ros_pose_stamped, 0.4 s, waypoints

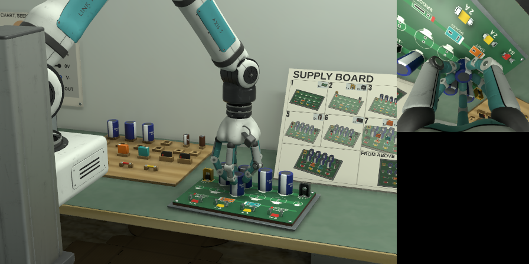R 489 -273 61, 0 1 -100, 38 92 1, 33, tips 0 -23 144, 24 -8 146, 15 21 146, -14 20 146, -22 -7 145. Base. Camera -863 -684 607, 89 34 -30, 35 -94 -1
pose: {position: {x: 0.4890, y: -0.2730, z: 0.0608}, orientation: {x: -0.195, y: -0.981, z: -0.005, w: 0.004}}
gripper: {position: 0.0329}
thumb: {thumb_x: 0.0000, thumb_y: -0.0235, thumb_z: 0.1445}
index: {index_x: 0.0237, index_y: -0.0079, index_z: 0.1462}
middle: {middle_x: 0.0145, middle_y: 0.0210, middle_z: 0.1458}
ring: {ring_x: -0.0141, ring_y: 0.0198, ring_z: 0.1456}
little: {little_x: -0.0217, little_y: -0.0071, little_z: 0.1454}
base: {forward: 0.0000, left: 0.0000, turn_left: 0.000}

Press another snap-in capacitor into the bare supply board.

pose: {position: {x: 0.4973, y: -0.2629, z: 0.0956}, orientation: {x: -0.191, y: -0.982, z: -0.005, w: 0.000}}
gripper: {position: 0.0335}
thumb: {thumb_x: 0.0000, thumb_y: -0.0242, thumb_z: 0.1437}
index: {index_x: 0.0233, index_y: -0.0077, index_z: 0.1458}
middle: {middle_x: 0.0139, middle_y: 0.0202, middle_z: 0.1453}
ring: {ring_x: -0.0139, ring_y: 0.0206, ring_z: 0.1448}
little: {little_x: -0.0225, little_y: -0.0070, little_z: 0.1445}
base: {forward: 0.0000, left: -0.0001, turn_left: 0.000}
